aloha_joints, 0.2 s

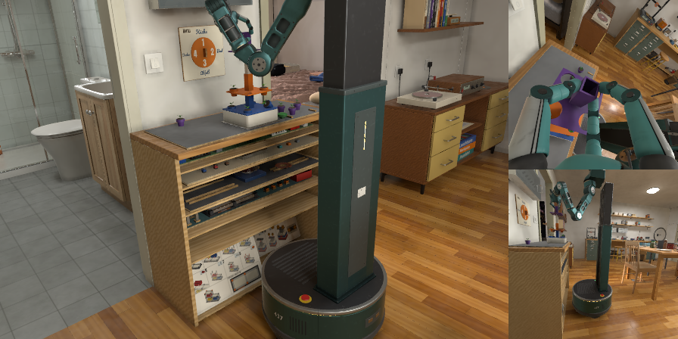R joints -39 26 124 -74 -107 142, 416 16 1203, 0 -86 -51, -100 1 0, 26, tips 0 -30 154, 15 8 155, -14 8 154. Torso joints 769. Base. Camera -976 1150 1307, 72 -59 -37, -65 -76 -4
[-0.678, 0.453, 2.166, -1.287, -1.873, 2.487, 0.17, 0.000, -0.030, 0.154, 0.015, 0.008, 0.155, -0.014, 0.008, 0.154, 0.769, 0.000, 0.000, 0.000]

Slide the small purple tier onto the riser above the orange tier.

[-0.679, 0.438, 2.162, -1.281, -1.868, 2.505, 0.07, 0.000, -0.011, 0.147, 0.008, 0.004, 0.152, -0.006, 0.003, 0.150, 0.769, 0.000, 0.000, 0.000]
